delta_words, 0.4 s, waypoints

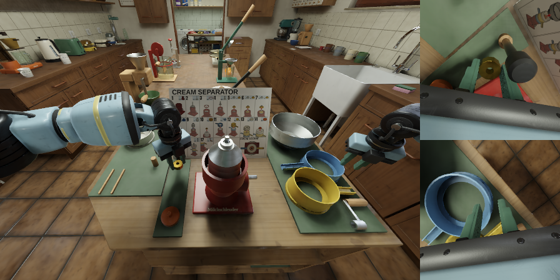R 502 397 315, 10 98 15, 86 -1 -50, 28. L -120 409 328, 0 100 0, 77 0 64, 35. Base. Head 0 42. Camera 1288, 0 67 74, 100 0 0

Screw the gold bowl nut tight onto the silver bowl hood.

R right 0 L right 49 up 147 near 21 ccw 10 close 10 B500500500
